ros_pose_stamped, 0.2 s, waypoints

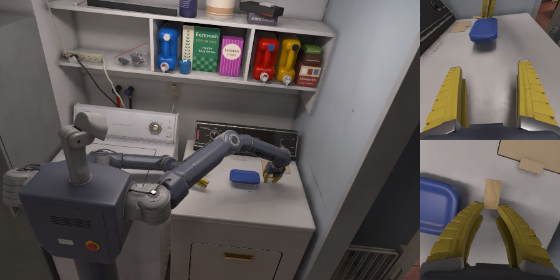R 630 -746 957, 33 6 -94, 18 -98 0, 26. L 574 -391 964, 12 -93 -34, -99 -13 0, 100. Camera -648 -434 2028, 83 3 -55, 10 -99 8
right_pose: {position: {x: 0.6303, y: -0.7459, z: 0.9574}, orientation: {x: -0.981, y: -0.090, z: -0.171, w: 0.015}}
right_gripper: {position: 0.0258}
left_pose: {position: {x: 0.5737, y: -0.3911, z: 0.9636}, orientation: {x: 0.615, y: -0.541, z: 0.431, w: 0.379}}
left_gripper: {position: 0.1002}

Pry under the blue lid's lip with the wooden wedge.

right_pose: {position: {x: 0.6307, y: -0.7297, z: 0.9524}, orientation: {x: -0.981, y: -0.090, z: -0.171, w: 0.016}}
right_gripper: {position: 0.0223}
left_pose: {position: {x: 0.5739, y: -0.3910, z: 0.9638}, orientation: {x: 0.615, y: -0.540, z: 0.431, w: 0.379}}
left_gripper: {position: 0.1001}
